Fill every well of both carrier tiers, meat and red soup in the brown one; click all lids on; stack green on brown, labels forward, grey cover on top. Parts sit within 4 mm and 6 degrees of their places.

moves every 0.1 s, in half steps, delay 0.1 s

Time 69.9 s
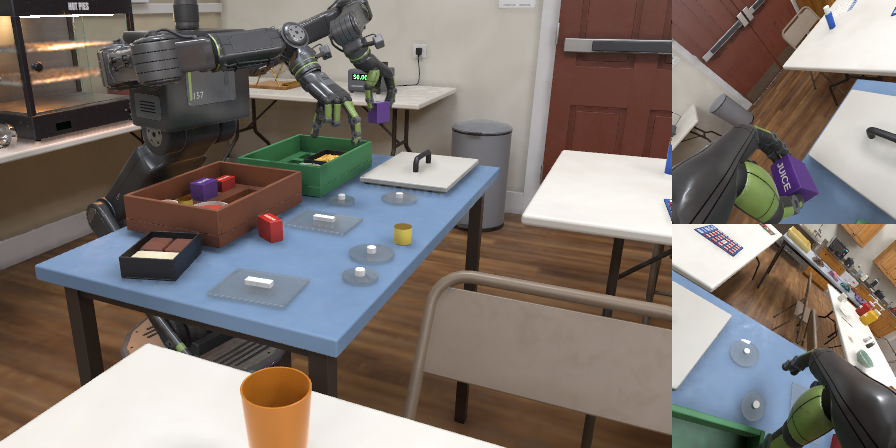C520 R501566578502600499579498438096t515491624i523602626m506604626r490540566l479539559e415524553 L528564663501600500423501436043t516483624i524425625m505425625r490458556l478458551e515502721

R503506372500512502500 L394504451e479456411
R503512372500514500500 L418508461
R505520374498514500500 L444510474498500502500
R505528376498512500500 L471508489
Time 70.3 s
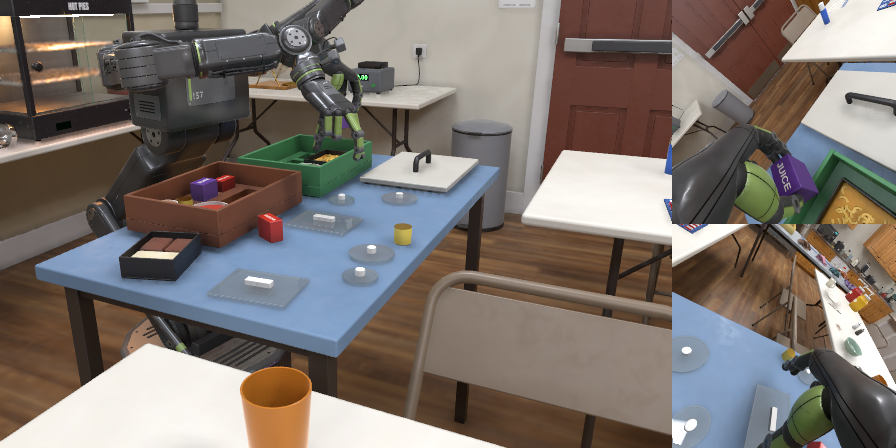C520 R502567553501600500573500432096t515491624i523602626m506604626r490540566l479539559e409527550 L507565654501600501423501436043t516483624i524425625m505426625r490458556l478458551e510491703

R504536382498512500500
R505550394500512500500
R503560412500510500500
R502558444
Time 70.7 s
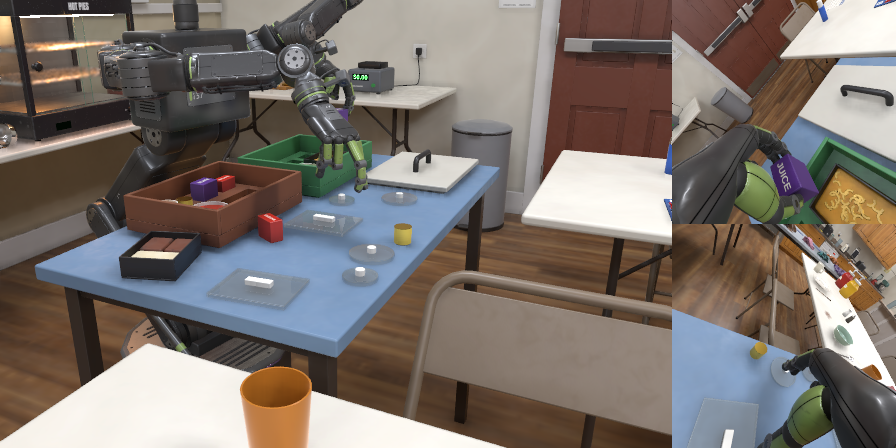C520 R503576523500600501566501425096t515491624i523602626m506604626r490540566l479540559e411531551 L502566651500600500423500436043t516483624i524425625m505426625r490458556l478458551e510491700

R500548476 Lt502465490m500517495
R500526496
hold
hold
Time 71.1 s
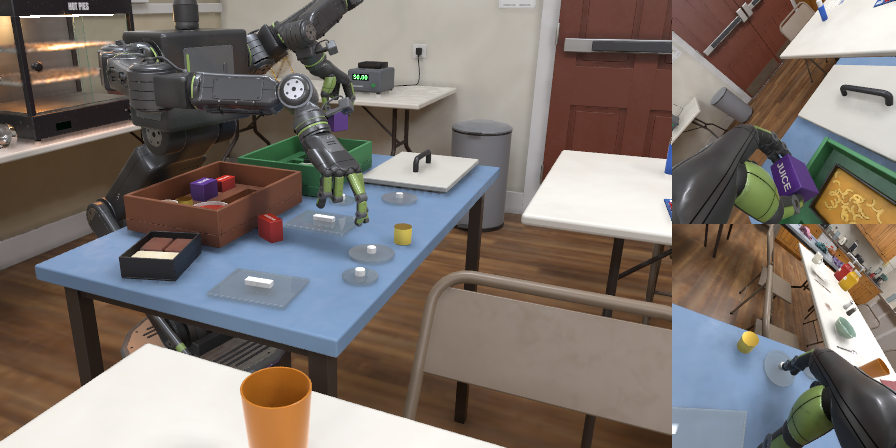C520 R503587515500600501564501423096t515491624i523602626m506604626r490540566l479540559e413536552 L502566651500600500423500436043t516483624i524425625m506425626r490458556l478458551e510491700

R500498504
hold
R500498502
L500498502
hold
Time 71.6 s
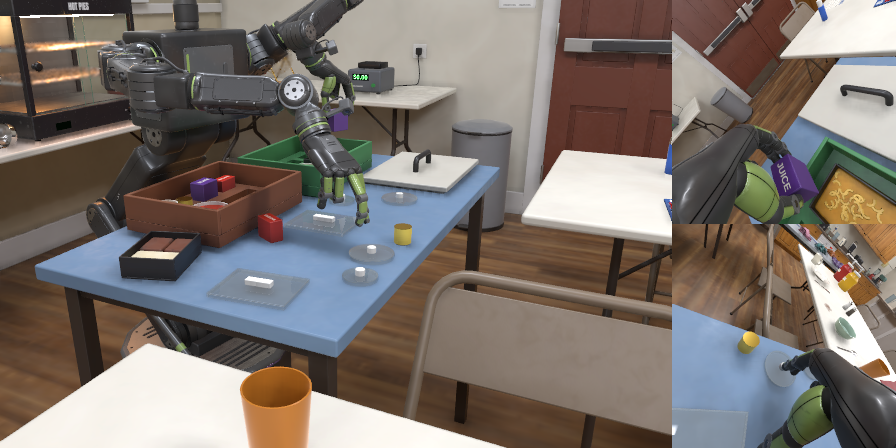C520 R504587515500600501564500423096t515491624i523602626m506604626r490540566l479540559e413536552 L502566651500600500423500436043t516483624i524425625m506425626r490458556l478458551e510491700

L500498502
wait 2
B500497503
B500489510
Lt501465489 B500478521
B501466532
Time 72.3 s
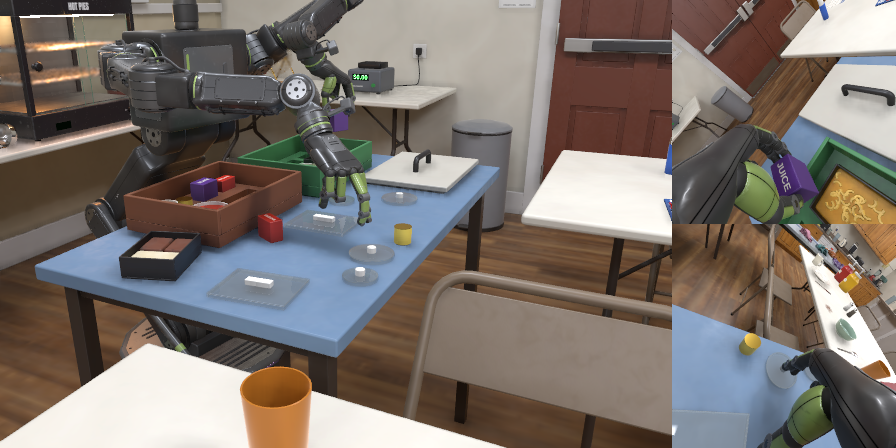C520 R505586515500600500565500424096t515491624i523602626m506604626r490540566l479540559e413536551 L502566652500600499424500435043t516483624i524425625m506425626r490458556l478458551e508491700

B502456541
R494500495500502500500 B502449549
B503444554
B503441556
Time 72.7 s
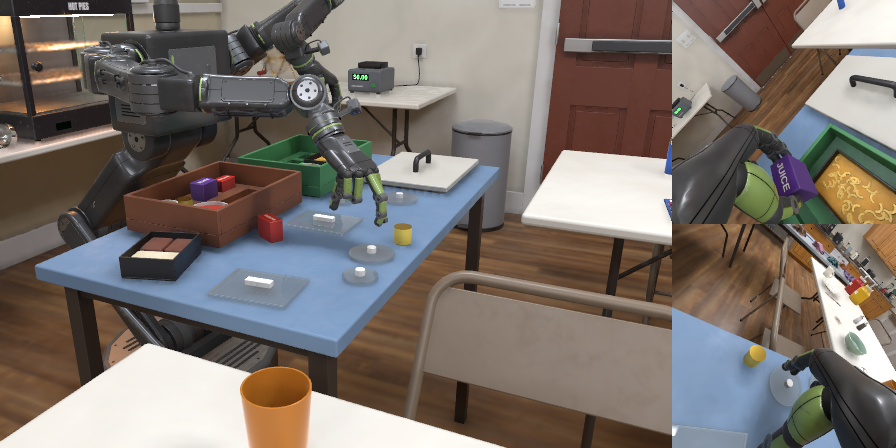C520 R512587513500600500573500432096t515491624i523602626m506604626r490540566l479540559e417536538 L493566648500600500432500427043t514483624i524425625m506425626r490458556l478458551e494491697

B503441556
B503443555
B503448551
B502455544
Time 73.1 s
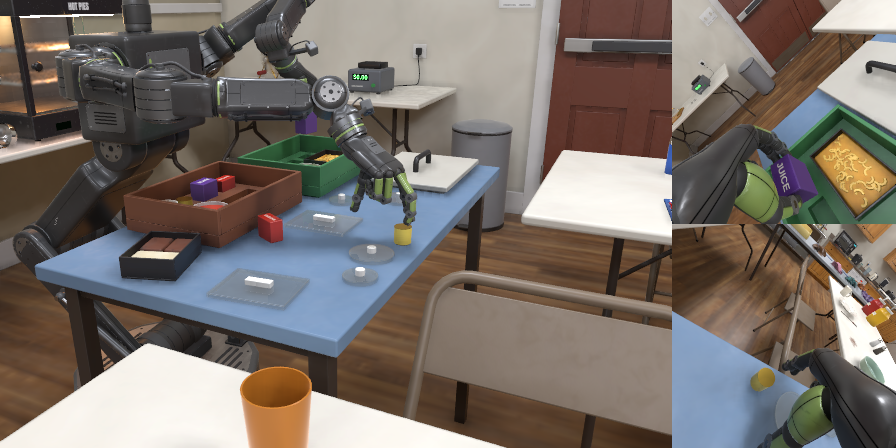C520 R523587513500600500584500445096t515491624i523602626m506604626r490540566l479540559e426536522 L481566643500600500445500416043t514483624i524425625m506425626r490458556l478458551e474491692

B501463535
B501474525
Lt504465489m500518494 B500486514
hold
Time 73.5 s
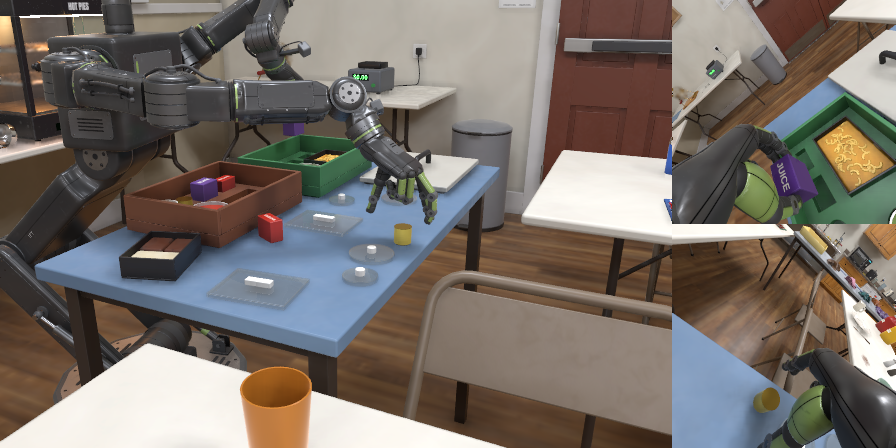C520 R530587514500600500589500455096t515491624i523602626m506604626r490540566l479540559e433536512 L474566638500600500455500411043t514483624i524425625m506425626r490458556l478458551e461491686

hold
hold
hold
hold
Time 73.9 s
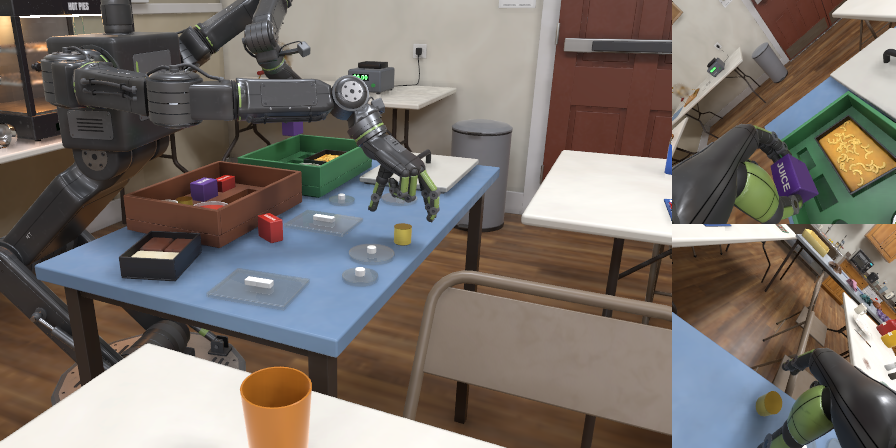C520 R531586515500600500590500456096t515491624i523602626m506604626r490540566l479540559e433536511 L474566639500600500456500410043t514483624i524425625m506425626r490458556l478458551e460491686

hold
hold
hold
L498514502498498500500
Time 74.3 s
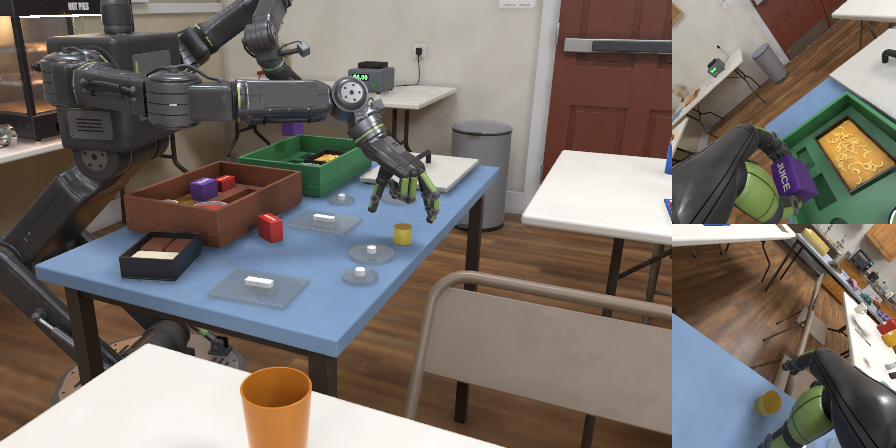C520 R531587514500600500590500455096t515491624i523602626m506604626r490540566l479540559e433536511 L474566638500600500456500410043t514483624i524425625m506425626r490458556l478458551e460491686

L496534502498496500500
L498552502498496500500
L498558502
L498550502t505465490
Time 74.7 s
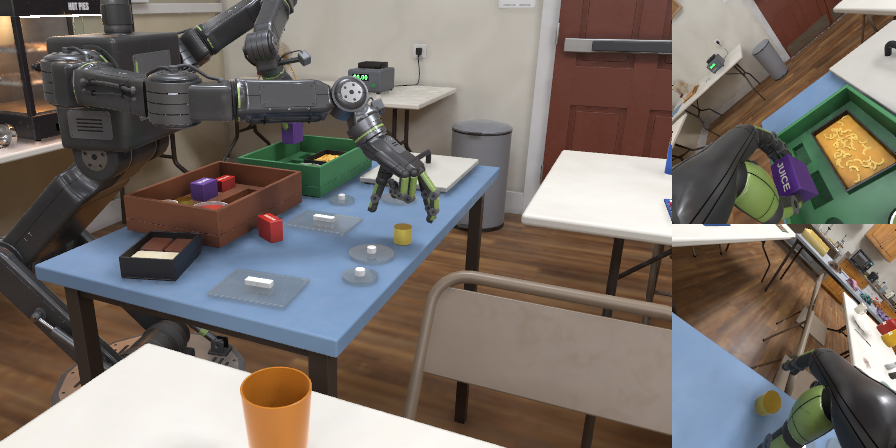C520 R531587514500600500590500455096t515491624i523602626m506604626r490540566l479540559e433536511 L474573638500600499458499409043t514483624i524425625m506425626r490458556l478458551e463495685

L498534500
L498516502
hold
hold
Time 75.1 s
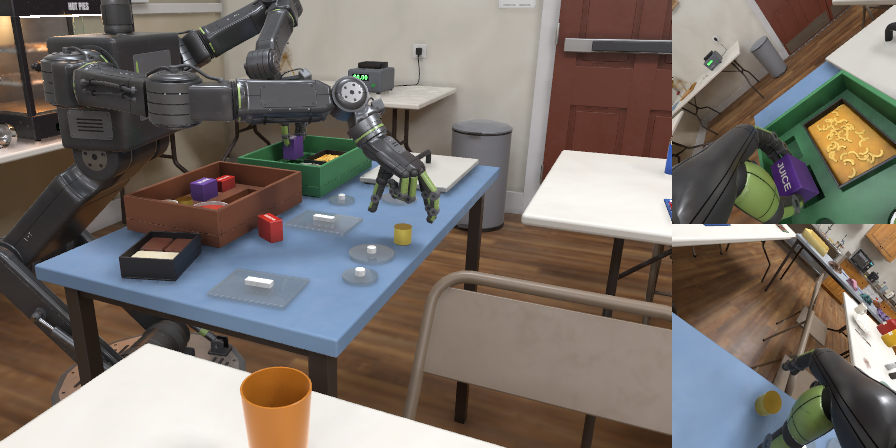C520 R531587514500600500590500455096t515491624i523602626m506604626r490540566l479540559e433536511 L474582638500600499458499409043t516483624i524425625m506425626r490458556l478458551e466499683

L498498500
R498500500t500507501i500497500m500495500
R502512500t500513501i500490500m500489500 L498498500500502500500
R504524500t500513500m500489499 L498500498500504502500
R502530500t500510500m500488500 L498504498500506502500
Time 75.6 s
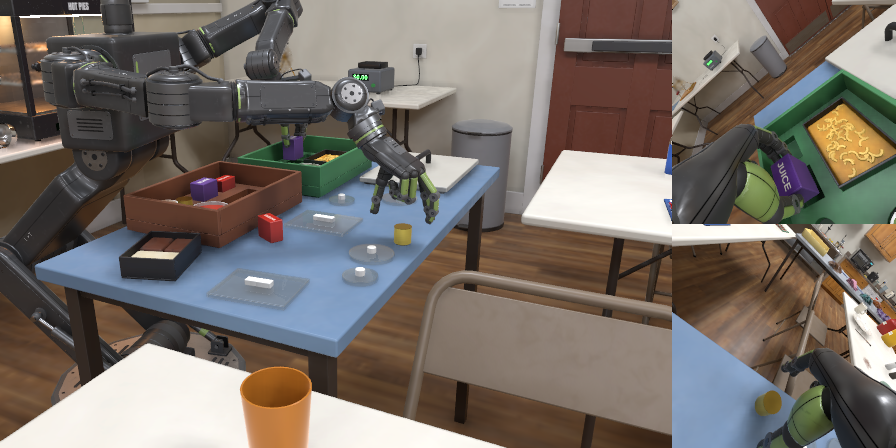C520 R531588514500600500590500455086t515497625i523597627m506599626r490540566l479540559e433537511 L473582638500600499457499410043t516483624i524425625m506425626r490458556l478458551e466499683

R498528500t500509500i500494499m500488500 L500506500
R498516500t500512500i500490500m500488501 L498512500
Rt500511500i500489500m500488500 L498518500t502465489
R498498502i500489500m500495500 L498524502
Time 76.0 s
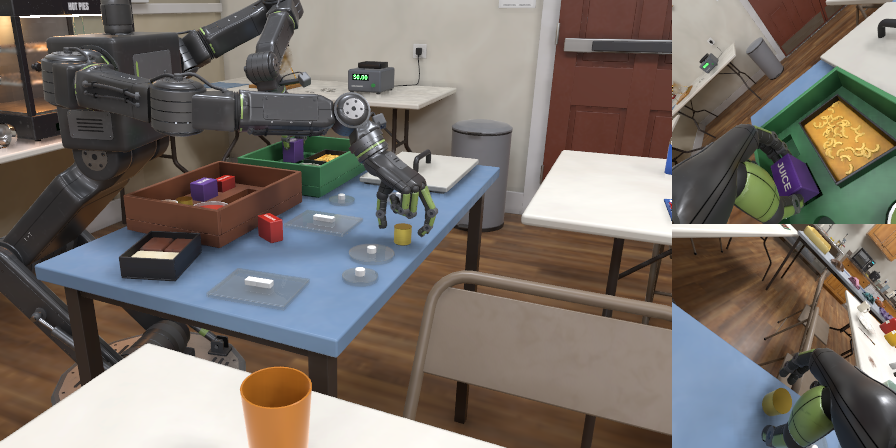C520 R532594514500600500590500455060t515510625i523587626m506584625r490540566l479540559e434540512 L474584638499600498455498411043t516483624i524425625m506425626r490458556l478458551e467500682

Rt500502500i500496500m500495500 L498528502e507512489
Rt500498500m500499500 L498518502
Rt500507499i500497499m500494499r500500499
Rt500500499i500499500m500499500r500499500 L498502502
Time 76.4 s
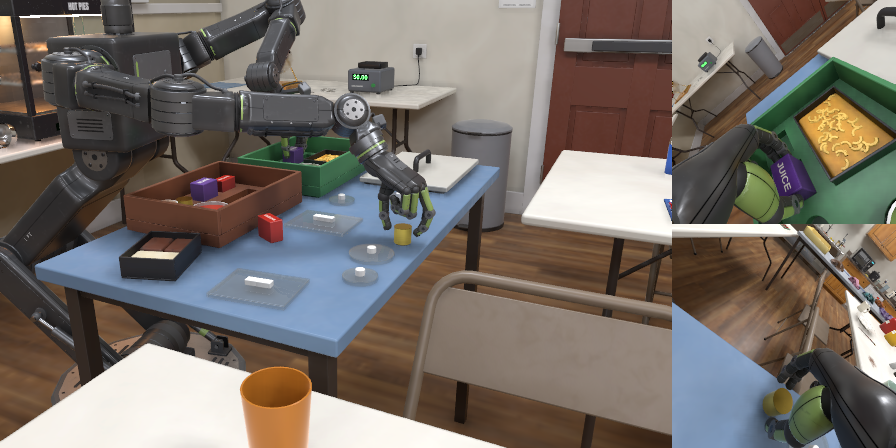C520 R532594514500600500590500455045t515517625i523578626m506576626r490540566l479540559e434540512 L474589638499600499455498411043t516483624i524425625m506426625r490458556l478458551e468503680

Rt501509498i500494499m500495499r500500499l500500499
Rt500498500i500499500m500502500r500500501l500499500
hold
Rl500500501
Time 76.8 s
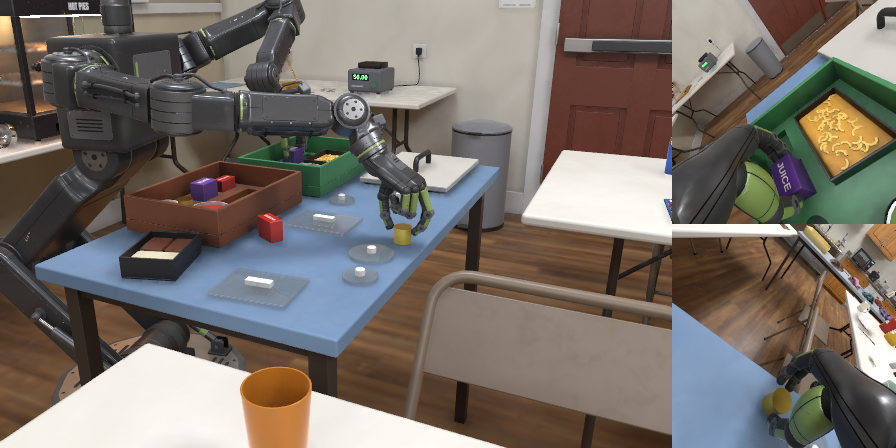C520 R531594514500600500589500455036t516522623i523574625m506573625r490540566l479539559e434540512 L474589638500600499455499411043t516483624i524425625m506426625r490458556l478458551e468503680

R500498504
hold
hold
R498496502
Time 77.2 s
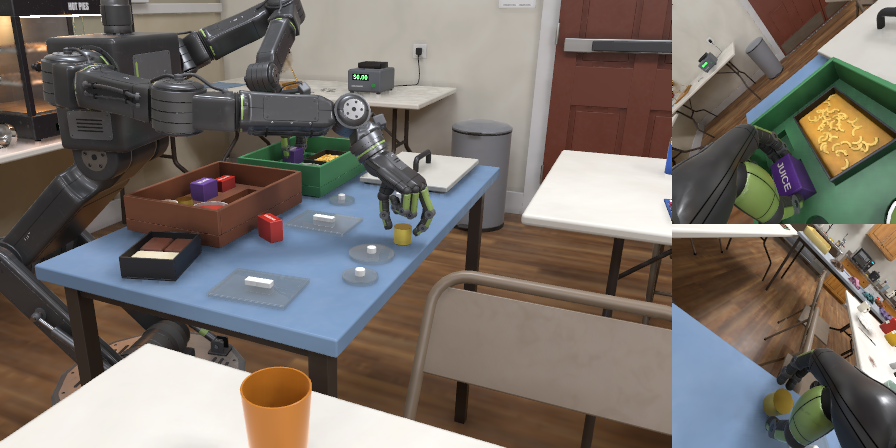C520 R532594514500600500590500455042t515518624i523575625m506575625r490540567l479539560e434540513 L474589638500600499455499411043t516483624i524425625m506426625r490458556l478458551e468503680

hold
L498498502500500500500
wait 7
Rt500505500i500496500m500496500 Lt501475494i499512498m499512497
Lt500492499i500504499m500504499
Rt500505500i500496500m500496500 Lt500501500i500499500m500499500
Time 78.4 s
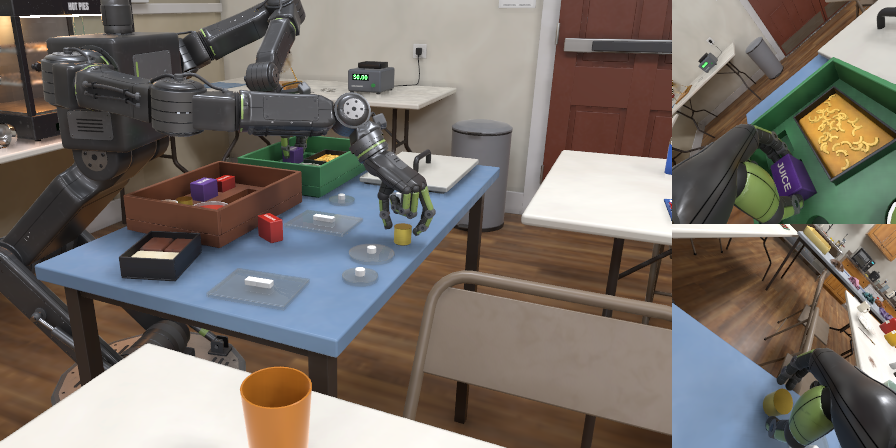C520 R532594514500600500590500455040t515519624i523574625m506575625r490540567l479539560e434540513 L473589638499600499455499411043t516483624i524425625m506426625r490458556l478458551e468502680

Rt500504500i500496500m500496500 Lt500503500i500496500m500497500
Rt500504500i500496500m500496500 Lt500505500i500494500m500495500r500500501
Ri500496500m500496500 Lt500506500i500492500m500492500r500502503l500500503
Rt500504500i500496500m500498500 Lt500503500i499496500m500495500r500502506l500501504
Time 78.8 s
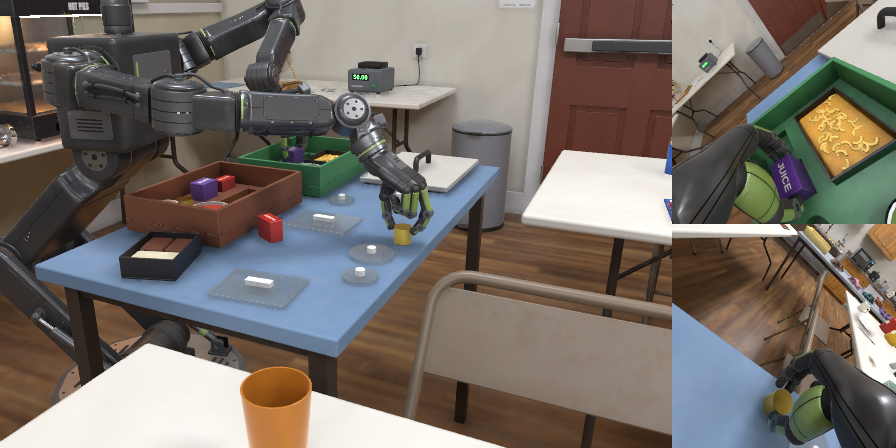C520 R532594514500600500590500455029t515525624i523569625m506570625r490540567l479539560e434540513 L473589638499600499455499411050t516487624i524422625m506422626r490458556l478458551e468503680

Rt500499500i500496500m500501500 Lt499500500r500501504l501502506
Ri500495500
Rt500504499i500499499m500498499r500500499 Lr500500502l500500502
Rt501512498i500498499m500494499r500500497l500500498 Lt500499500l500500502
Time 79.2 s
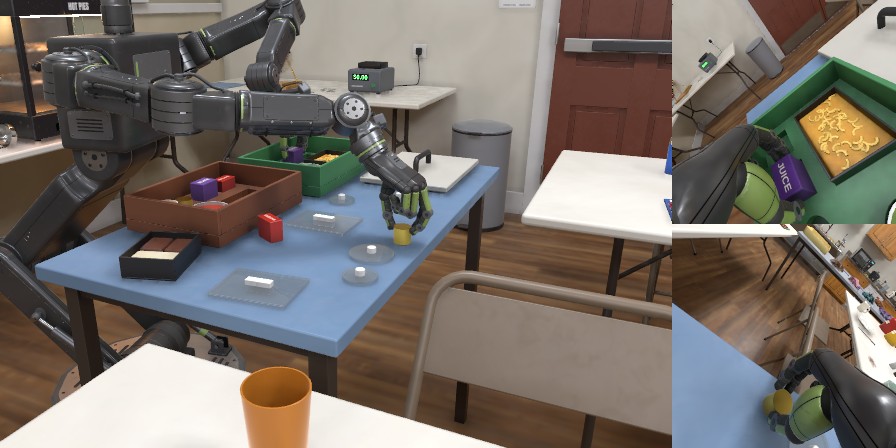C520 R532594514500600500590500455028t515524625i523565626m506570625r490540567l479539560e434540513 L473589638499600499455499411057t515490624i524417625m506417626r490459562l479460557e468503680

Rt501513497l501500497 Lr500500502
R496492502t501509498m500496499r500500497 Lr500500502l501501502
R495472506t500510498i499496499m500495498r500500497l501501497 L498494500r500500502
R491448513500498500500t500511497i499494498m500493497r500500497 L498488500r500500502
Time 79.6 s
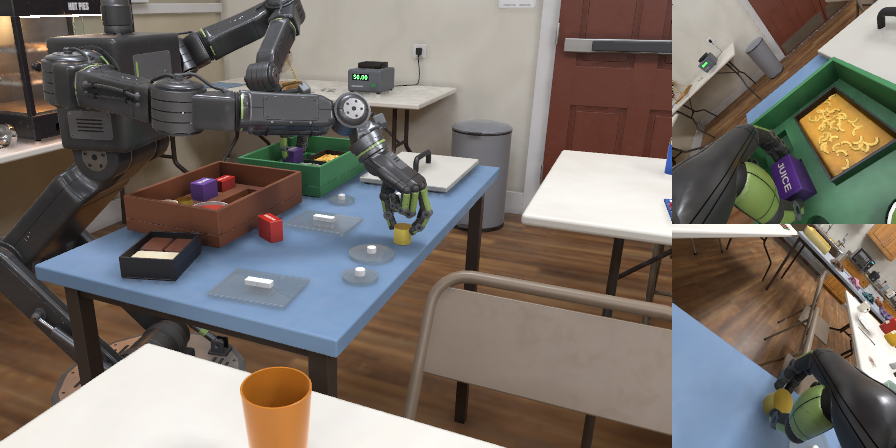C520 R532593514500600500590500455025t516527624i524566625m506569626r490540564l479539557e434540512 L473589638499600499455499411056t515489624i524418625m506417626r490459564l478460559e468503680

R476430540500492500500r500500497l500500498 L498480502
R459424566500488500500t501512497m500493498r500500497l500500498 L500472504500502500500
R447432587500486500500t501513497m500493498l500500498 L507466507
R442446599500484500500t501515496i499494499m500492498r500501497l500501498 L519464512500504500500
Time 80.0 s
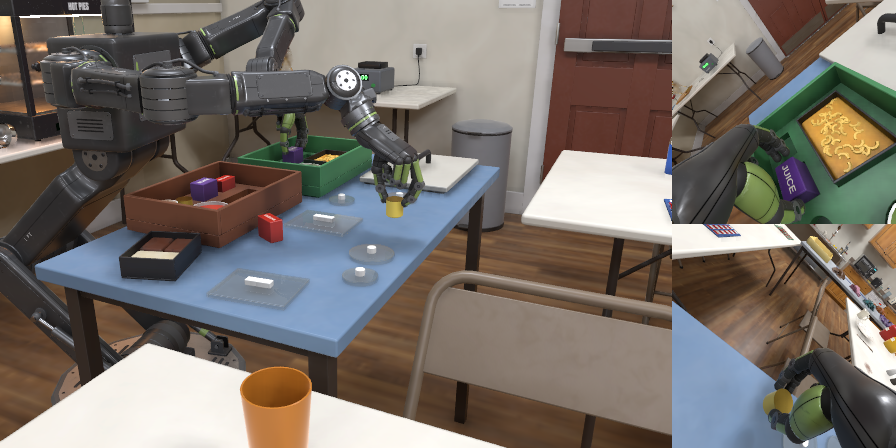C520 R527580522500600500592500460024t515527624i524565625m506568625r490540560l479540555e431533508 L474585638499600499455499411056t515489624i524418625m506417626r490460566l479461560e467500682

R437460606500482502500t501517495i499493498m500491497l500501498 L538464520500508500500
R436468610502482502500l500501498 L553468528500512500500
R436476610502482502500r500501499 L563476535500516500500
R434480612500480502500l500501499 L567480537500516500500
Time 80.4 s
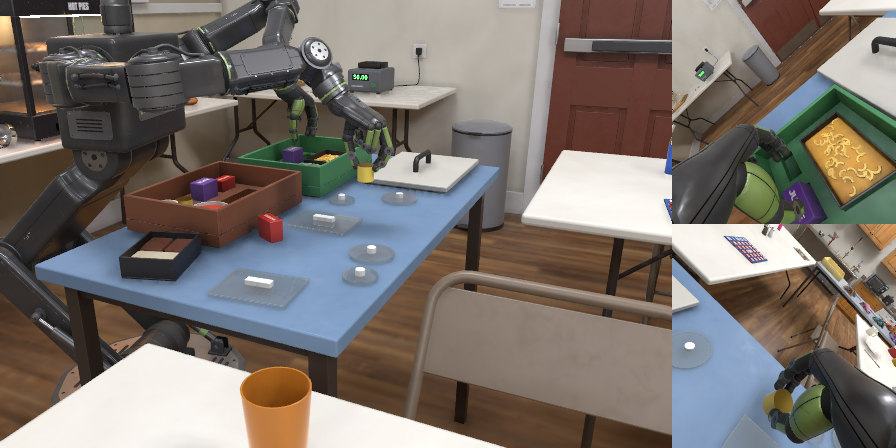C520 R514571544501600500596499472023t515528624i524564625m506568625r490541557l478541552e428528506 L482578642499600499450498414056t515489624i523418625m506417626r490460566l479461560e463498689

R432484612500480502500 L567482537500516498500
R432488612502482502500r499501499 L569486537500516498500e485502533
R434492612502482502500 L569490535502516498500e489506527
R434496612500480500500 L569490535502516498500
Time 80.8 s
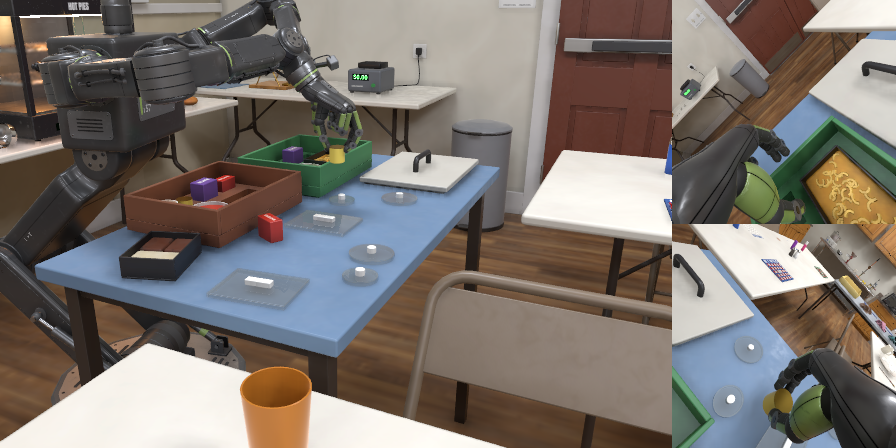C520 R500568569500600500599500486023t515528624i524564625m506568625r490542557l478542551e431526509 L497575650498600499439498421056t515489624i523418625m506417626r490460566l479461560e460500699

R434500610500480500500 L569492535500518498500e497530532
R434504610500480502500 L571492537500518498500e497532530
R432508610502482502500 L569496537500516498500
R433512608502482500500 L569496535500516496500
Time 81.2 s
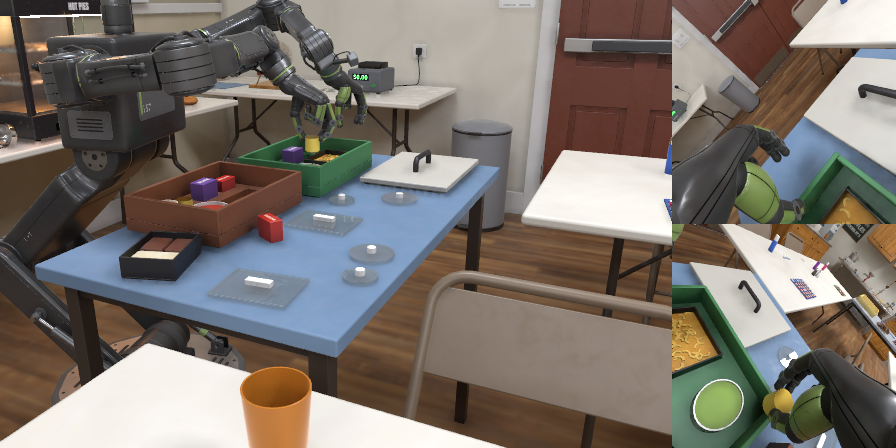C520 R486568593500600499600500500023t515528624i524564625m506568625r490542556l478542551e438524520 L513573658498600500429499429056t515489624i523418625m506417626r490460566l479461560e459504705

R435520606500482500500 L567498533500516496500
R437530600500482500500 L563500531500514498500e507532511
R445540585500484500500 L554502526500512498500
R459548564500488500500 L544504521500510498500
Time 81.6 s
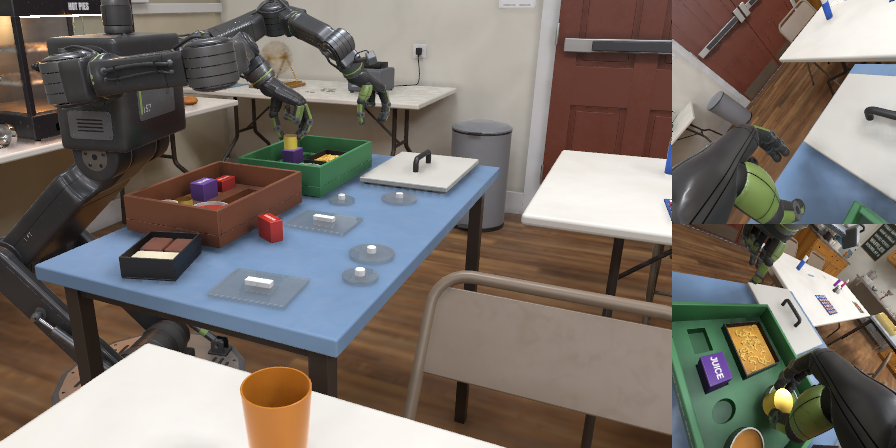C520 R472573616500600499599500514023t515528624i524564625m506568625r490542556l478542551e445525536 L528573666499600500422499438056t515489624i523418625m506417626r490460566l479461560e459509708

R476548534 L529504513500508498500
R489540509502498500500 L517506506500506498500
R496522498
hold
